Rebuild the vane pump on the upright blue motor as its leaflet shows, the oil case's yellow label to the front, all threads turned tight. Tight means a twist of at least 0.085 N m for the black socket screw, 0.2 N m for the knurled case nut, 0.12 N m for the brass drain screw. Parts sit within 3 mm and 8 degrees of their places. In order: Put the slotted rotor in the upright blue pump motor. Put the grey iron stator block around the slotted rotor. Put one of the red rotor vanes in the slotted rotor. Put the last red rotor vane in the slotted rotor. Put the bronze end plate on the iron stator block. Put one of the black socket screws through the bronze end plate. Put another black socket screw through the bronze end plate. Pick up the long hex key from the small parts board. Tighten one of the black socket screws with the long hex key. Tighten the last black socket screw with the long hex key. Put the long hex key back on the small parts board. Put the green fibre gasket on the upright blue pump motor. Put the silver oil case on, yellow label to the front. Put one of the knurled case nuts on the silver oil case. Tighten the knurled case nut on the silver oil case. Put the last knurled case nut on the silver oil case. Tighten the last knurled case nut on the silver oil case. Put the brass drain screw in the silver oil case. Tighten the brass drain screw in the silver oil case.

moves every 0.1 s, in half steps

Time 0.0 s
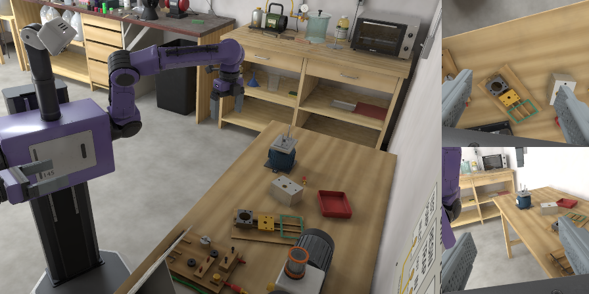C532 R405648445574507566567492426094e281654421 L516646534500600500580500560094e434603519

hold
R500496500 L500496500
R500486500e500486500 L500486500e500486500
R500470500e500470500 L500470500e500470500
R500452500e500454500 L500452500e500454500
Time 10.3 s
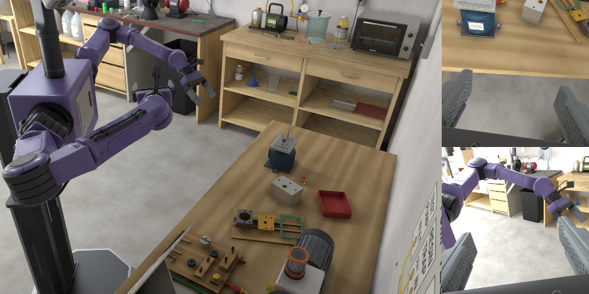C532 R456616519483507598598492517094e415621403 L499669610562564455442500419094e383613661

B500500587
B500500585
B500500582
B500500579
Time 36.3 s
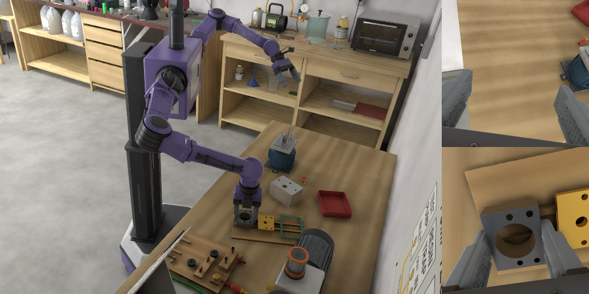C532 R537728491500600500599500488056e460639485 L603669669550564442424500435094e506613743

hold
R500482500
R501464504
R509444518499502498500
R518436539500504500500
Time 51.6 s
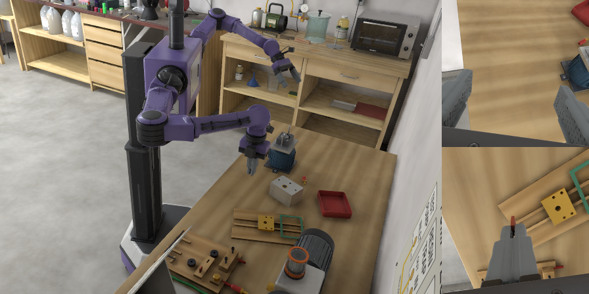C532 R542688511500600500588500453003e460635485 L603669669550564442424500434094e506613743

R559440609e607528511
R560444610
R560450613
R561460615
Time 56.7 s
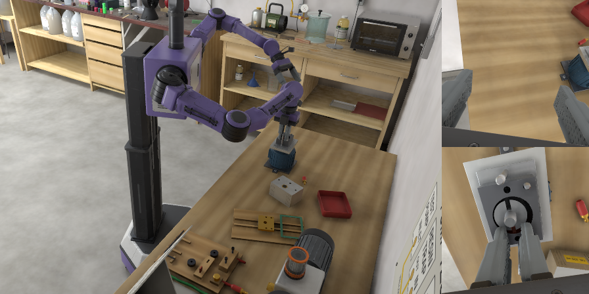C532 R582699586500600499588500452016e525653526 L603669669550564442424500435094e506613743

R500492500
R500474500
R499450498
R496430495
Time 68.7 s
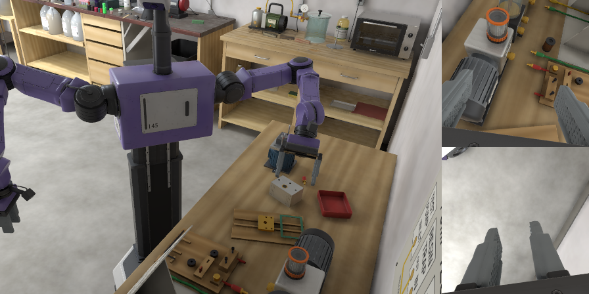C532 R354711456500600500504500400034e335615526 L566661463476564427405500531094e587621586

B500500552
R498500500 B500500538
R496500502 L498500500 B500500522
L498500498
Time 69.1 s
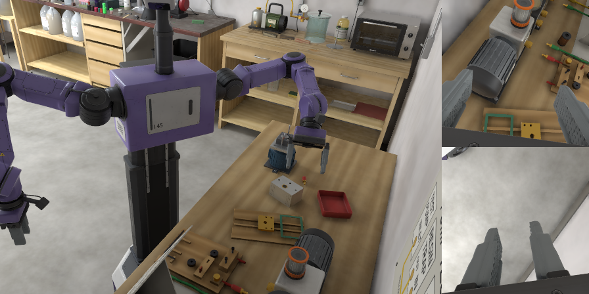C532 R367711444500600500516500401034e340615512 L577661477485564425402500520094e583621601

R496500502 L496500496
hold
hold
hold
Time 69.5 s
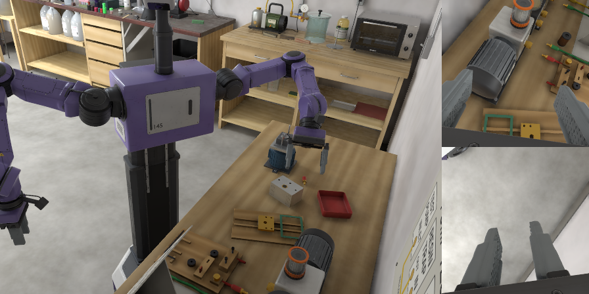C532 R366711445500600500516500401034e340615513 L576661476485564425402500520094e583620601

hold
R502500500
R514502496500496498500
R540508492502488496500
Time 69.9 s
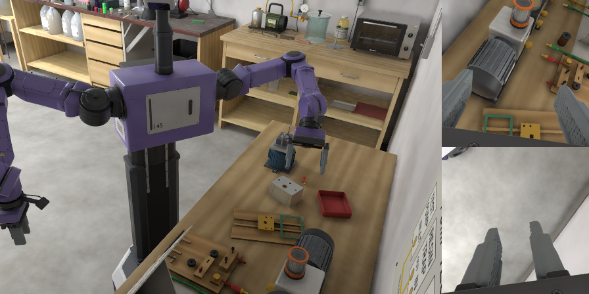C532 R367712445500600500517500401034e340615513 L576661476485564425402500520094e583620601

R574512486504480492500
R610514484506470488500e496542438
R640512482506460484500e500554422
R666508486506452484500e504562410
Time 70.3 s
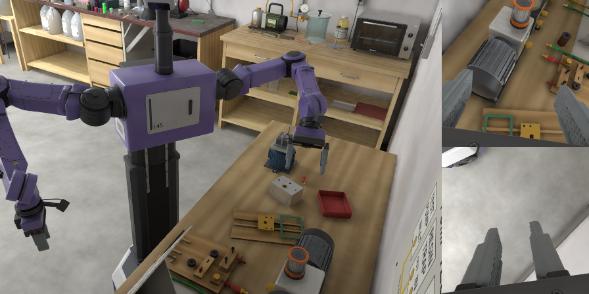C532 R387714442507600504535501406034e339621503 L576661476485564425402500520094e583620601

R686500494504444482500e520564390
R698488506504438484500e530566382
R702476520502436484500
R696466532498434486500
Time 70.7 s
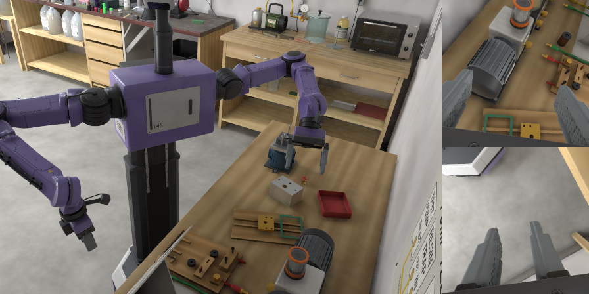C532 R421712443514599510566499425034e344632483 L576661476485564425402500520094e583620601

R684460544496434488500
R664456552494436490500
R642454556492442492500
R616456556492450494500
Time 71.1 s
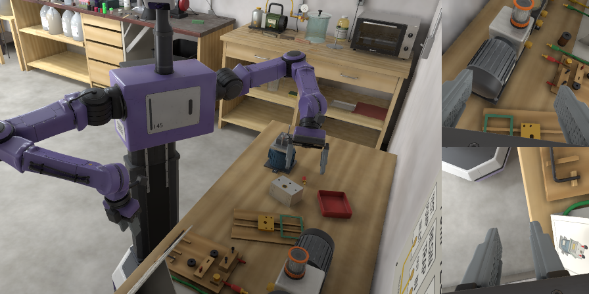C532 R449704451514598512589493455034e358638464 L576661476485564425402500520094e583620601

R592462552492458494500
R566472542494466496500
R544480530496478496500
R522490516496488498500
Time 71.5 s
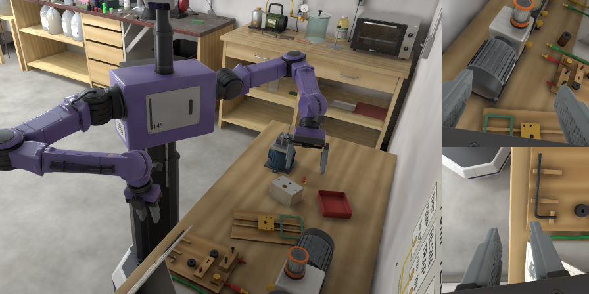C532 R460700458514598511596490472034e368639454 L576661476485564425402500520094e583620601

R508496506
hold
hold
hold
R504500498
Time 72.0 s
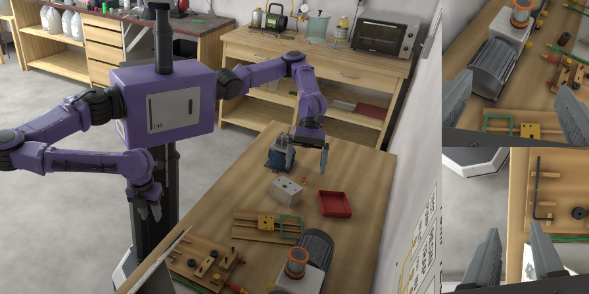C532 R461699459514598510596489474034e369639454 L576661476485564425402500520094e583620601

R516500494500502502500
R532500488500504504500
R550500482500506504500e560510468
R570500478498508506500e580512460
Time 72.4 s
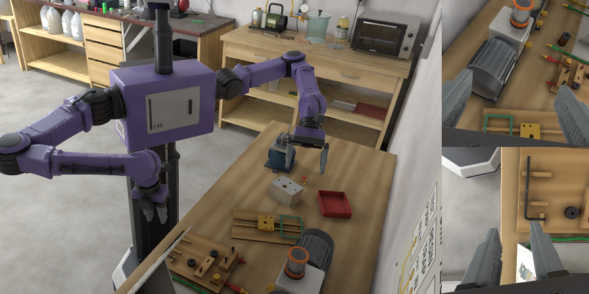C532 R467699456512599510596491472034e374639451 L576661476485564425402500520094e583620601

R588498478496508506500e598514458
R604494484494510508500e618510458
R616492492494512508500e630504464
R624490504494514508500e642506474
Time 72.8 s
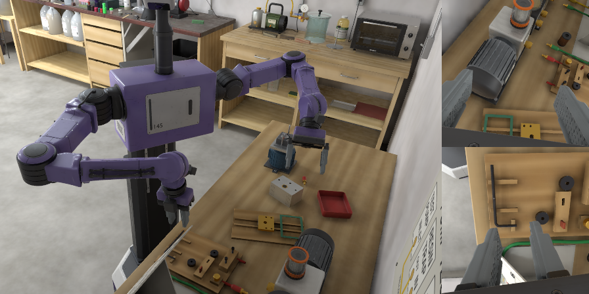C532 R482699454508599508594495467034e394641443 L576661476485564425402500520094e583620601

R626488516494514508500e646502486
R624484528494514508500e642500498
R618484538494514508500e638498510
R606484544494512506500
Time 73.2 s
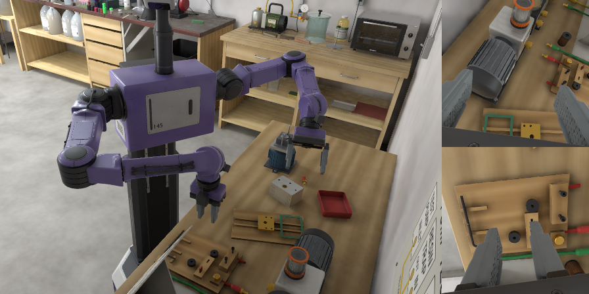C532 R506696458502600504591500458034e419641442 L576661476485564425402500520094e583620601

R592486546494512504500
R574488542494510502500
R554490534494508502500
R532494522
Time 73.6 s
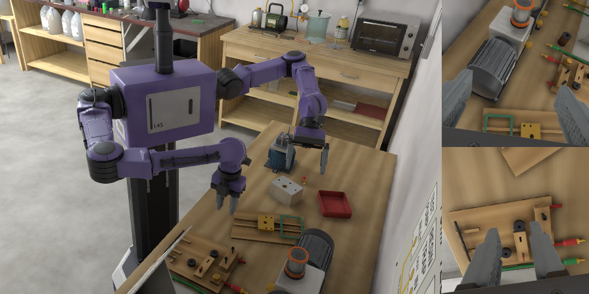C532 R518694465500600500588501453034e435640446 L576661476485564425402500520094e583620601

R516496512
hold
hold
hold
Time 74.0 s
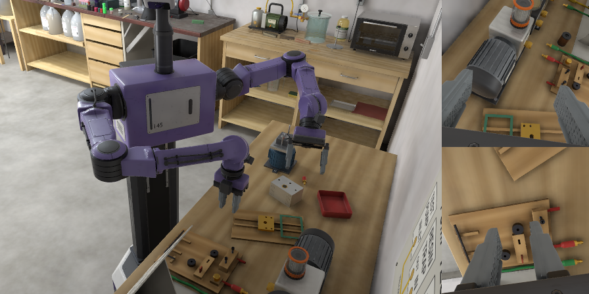C532 R520694466500600500588500453034e438639447 L576661476485564425402500520094e583620601

hold
R490508486e490510496
R480516470e476518492
R464528446e458520486
R456534432
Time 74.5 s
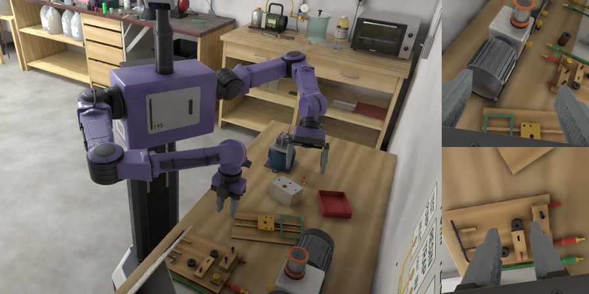C532 R517696462500600500588500453034e434641446 L576661476485564425402500520094e583620601

R456536430
R460530438
R464530442
R460532438
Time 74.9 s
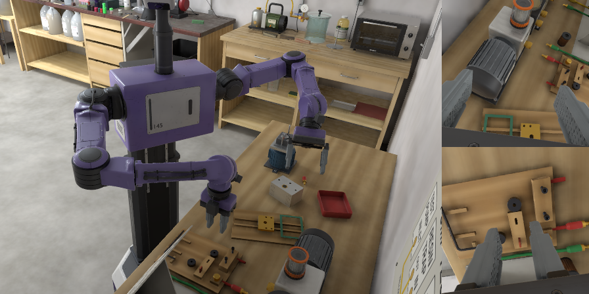C532 R510702451500600500588500453034e426643443 L576661476485564425402500520094e583620601

R456538430
R454546426
R462558440
R474566460
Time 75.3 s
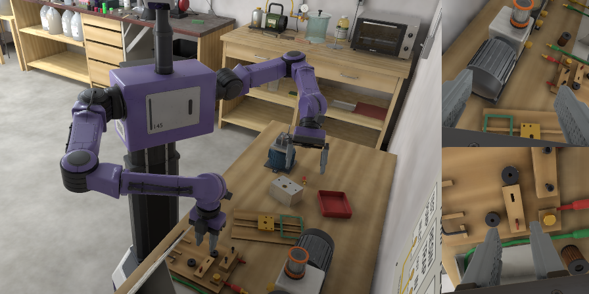C532 R503708440500600500588500453034e419646442 L576661476485564425402500520094e583620601

R488560480
R496548494
R500528500
hold
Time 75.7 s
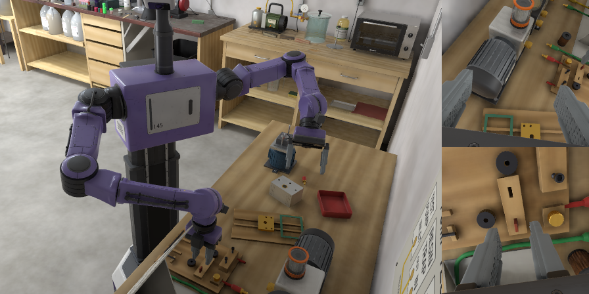C532 R501719436500600500588500453034e418650443 L576661476485564425402500520094e583620601

R500502500
hold
hold
R500484500e494502500
R500464500e494492498
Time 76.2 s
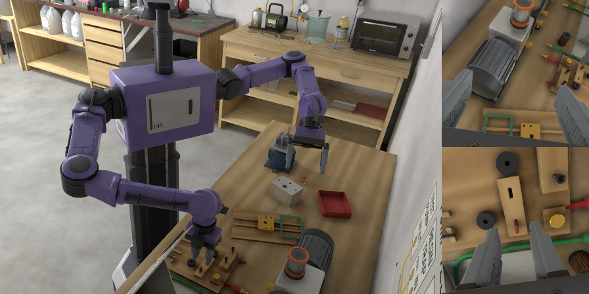C532 R501718436500600500588500453034e418650443 L576661476485564425402500520094e583620601

R500434500
R500408500
R500392500
R500382500
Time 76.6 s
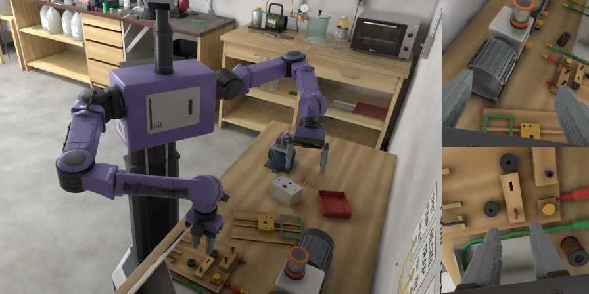C532 R501705436500600500588500453034e417644442 L576661476485564425402500520094e583620601

R500380500
R500382500
R498392502
R498408500
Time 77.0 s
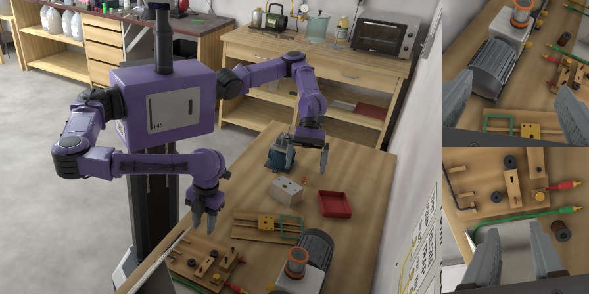C532 R501687436500600500588499453034e417632441 L576661476485564425402500520094e583620601

R500430502e506470502
R500452500e504482502
R500474500
hold
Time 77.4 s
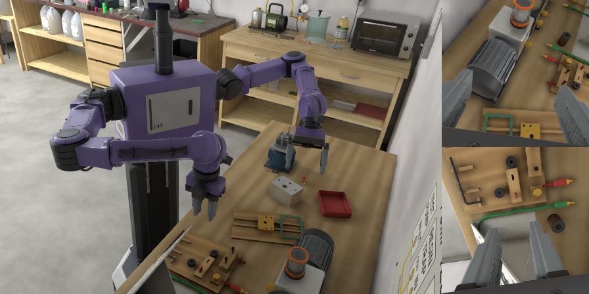C532 R501675437500600500588500453034e417628442 L576661476485564425402500520094e583620601

hold
hold
B500500501
B500500506
B500500514
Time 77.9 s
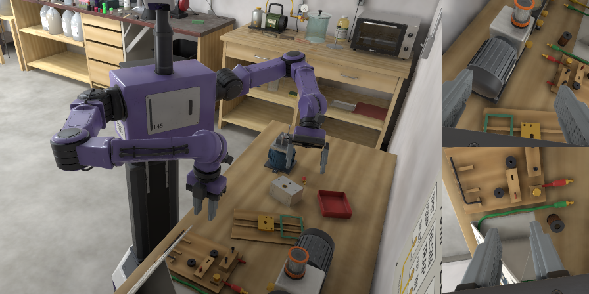C532 R502674437500600500589500454034e418628442 L577661477485564425402500519094e583620602

B500500526
R502498502 L502500502 B500500537
L502500504 B500500547
R504498504 B500500556
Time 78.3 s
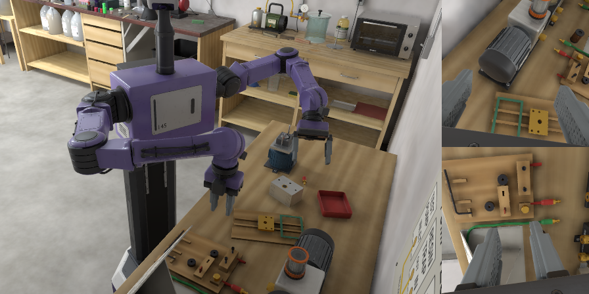C532 R515674443500600500593500464034e429628439 L585661491493564424400500508094e579620613

R502500502 B500500564
R502500502 L502498502 B500500571
B500500576
B500500581
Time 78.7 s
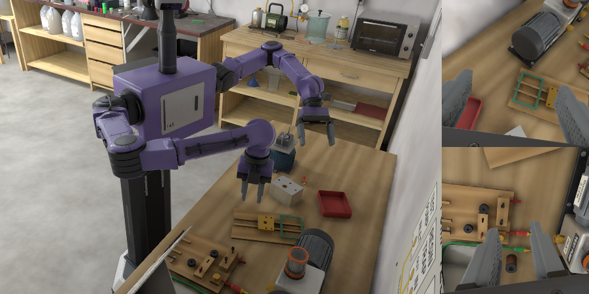C532 R537674457500600500599500483034e453628436 L596661519509564424401500488094e566621637

L499500502 B500500585
B500500586
B500500586
B500500585
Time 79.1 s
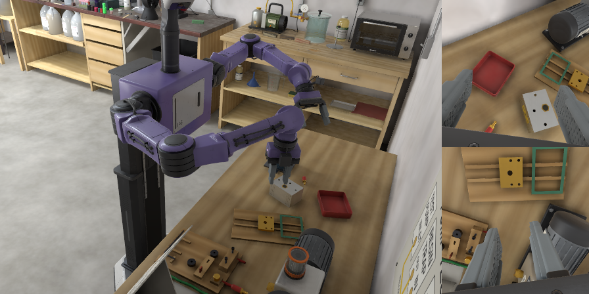C532 R557674477500600500600500504034e483628439 L602661550525564427405500467094e544621661

B500500583
B500500578
B500500572
B500500566
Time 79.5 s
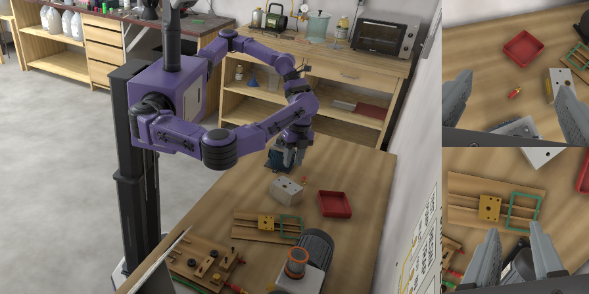C532 R574674505500600500596500529034e509628448 L600661586542564436416500445094e520621678

B500500558
L500500497 B500500549
B500500539
R500500497 B500500529
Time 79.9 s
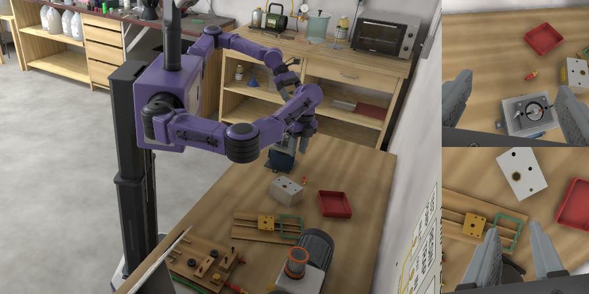C532 R580674521500600500591500541034e524628457 L595661605550564442424499435094e502621686

R499500496 B500500518
L500498497 B499500507
R499500496 L501498494 B490500501
B475500499
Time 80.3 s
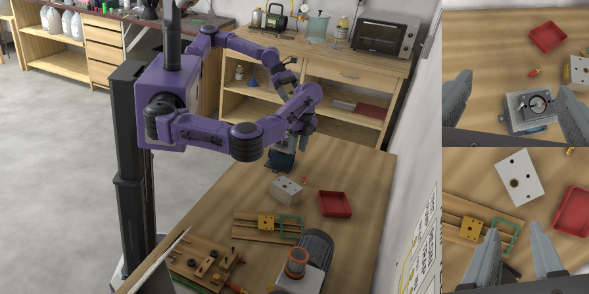C532 R580675523500600500590500543034e526628459 L593662608551565443426499433094e497621688

B458500500
B448500500
B444500500
L494498502 B448500500
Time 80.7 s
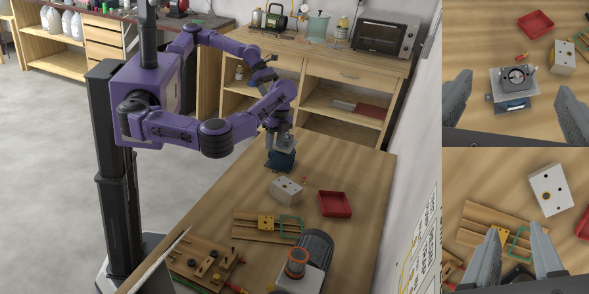C532 R560673526500600500590500543034e507628462 L573661610551564443426500433094e478620690

B458500500
B473500500
B489500498
B499500490
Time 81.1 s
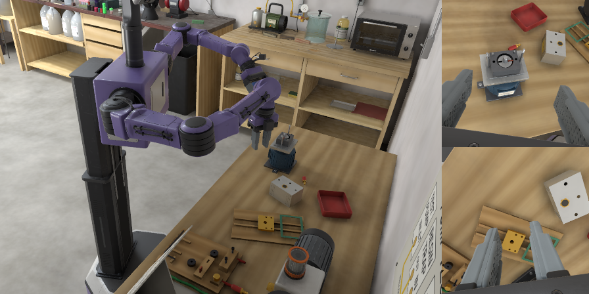C532 R548673527501600500590500543034e495628463 L561661611551564443426500433094e466620691

B502500478
R503502498 L505502496 B501500463
R496500495 B500500451
R493498495 L495496494 B499500440
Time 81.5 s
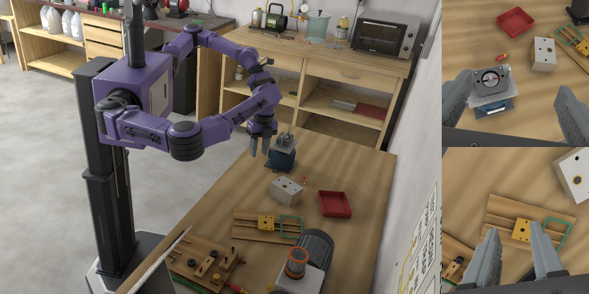C532 R546674516500600500594500535034e486628457 L567661598546564438420499440094e478620687

B500500431
R500500497500502500500 B500500424
B500500420
L501500498 B500500419
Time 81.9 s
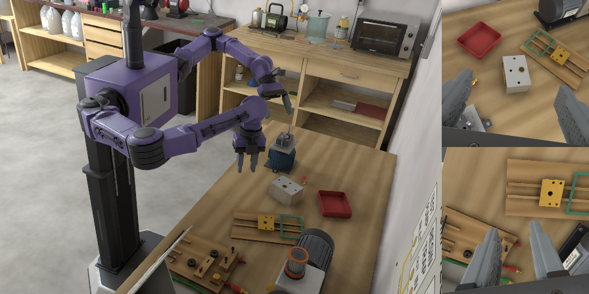C532 R531674488500600500599500511034e462628446 L570662563530564430408499460094e502620673

B500500419
B500500422
B500500428
B500500437
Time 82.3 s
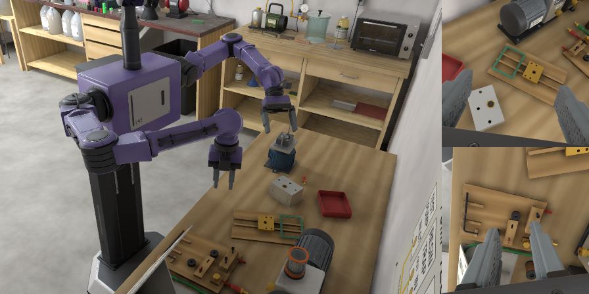C532 R512674467500600500599500490034e436628440 L567661532515564425402500481094e524619653

R501500503 B500500447
B500500459
L499500504 B500500472
R501500503 L501500504 B500500486
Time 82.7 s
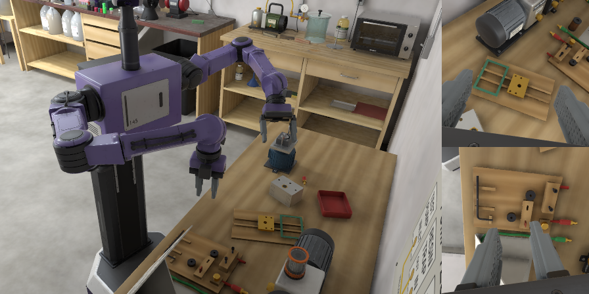C532 R501674458500600500598500479034e420628440 L562661517507564424400500491094e534619640

R503500503500498500500
L503500505
hold
hold
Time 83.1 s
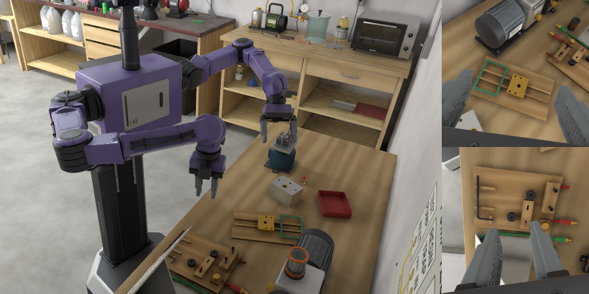C532 R501674458500600500598500480034e420628440 L563661517506564424400500491094e535620639

hold
R499516489500504500500
R500534479500508500500
R499562462500514500500
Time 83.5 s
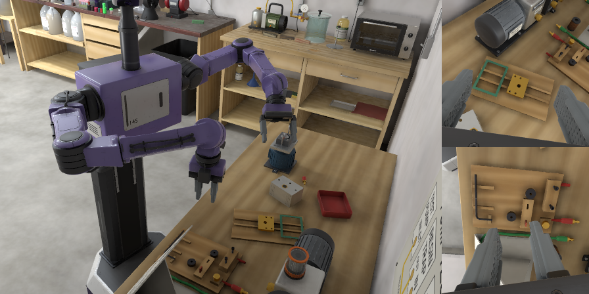C532 R501677456500600500597500477034e420629439 L563661517506564424400500491094e535621639

R498576451500518500500
R498578451500518500500
R498570456500518500500
R497564460500516500500
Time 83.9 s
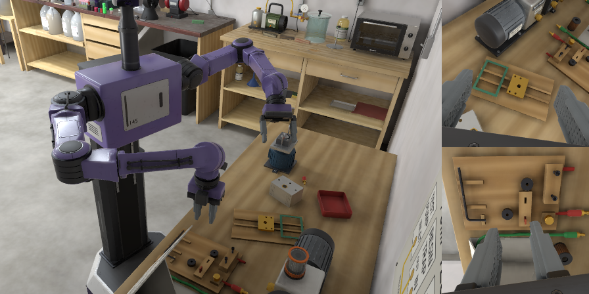C532 R501690448500600500594501467034e418635439 L563661517506564424400500491094e535621639

R498568458498516499500
R498582451498520499500
R499596446498522499500e494554505
R499602454501518498500
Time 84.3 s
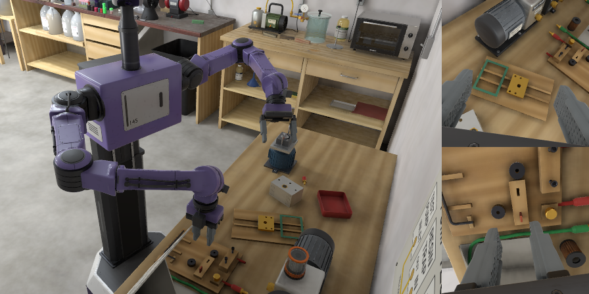C532 R501705439499600500590500456034e417642439 L563661517506564424400500491094e535621639

R499596468501512498500
R498576485
R499554496
R500530500
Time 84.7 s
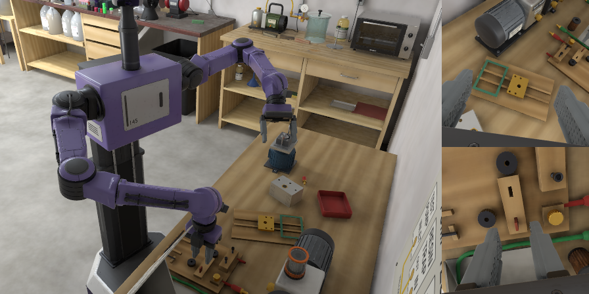C532 R501718436500600500588500452034e418649440 L563661517506564424400500491094e535620639

hold
hold
hold
hold
R500482500
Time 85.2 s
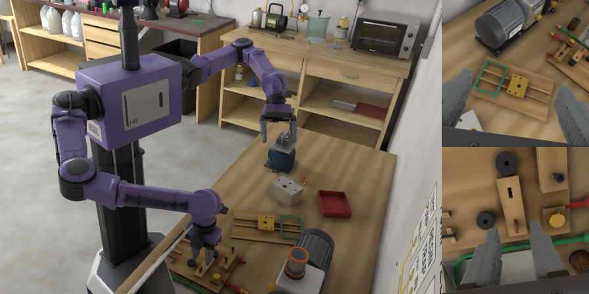C532 R501719436500600500588500452034e418650440 L563661517506564424400500491094e535620639

R499464502
R499432502
R497408503
R497388503
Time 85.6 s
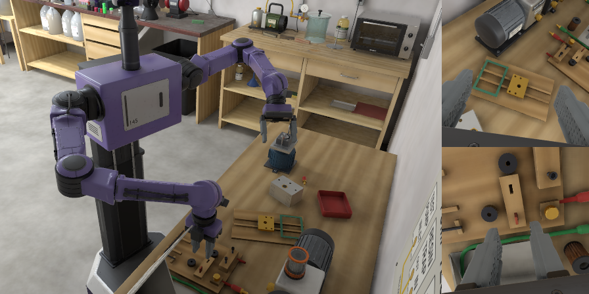C532 R500709437500600500588499452034e417645439 L563661517506564424400500491094e535620639

R499382504
R499382504e499444496
R499388504e502452499
R499406504
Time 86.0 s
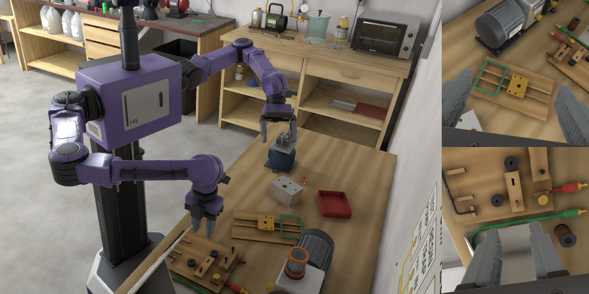C532 R500689437501600500588499452034e416636438 L563661517506564424400500491094e535621639

R499426504
R496446507
R493460510
R490466512
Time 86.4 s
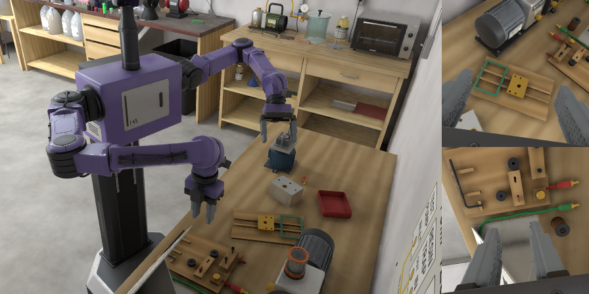C532 R500678438500600500588500452034e416630438 L563661517506564424400500491094e535621639

R493470510
R496478507
hold
hold
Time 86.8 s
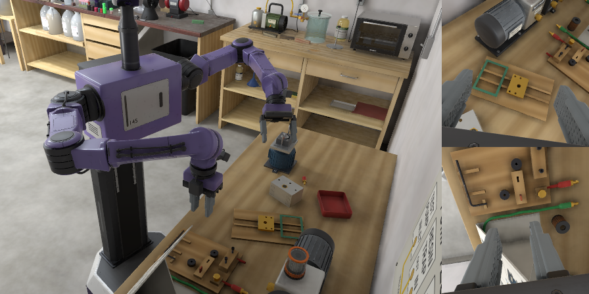C532 R499674440500600500588500452034e415628438 L563661517506564424400500491094e535621639

hold
hold
B500500503
B500500509
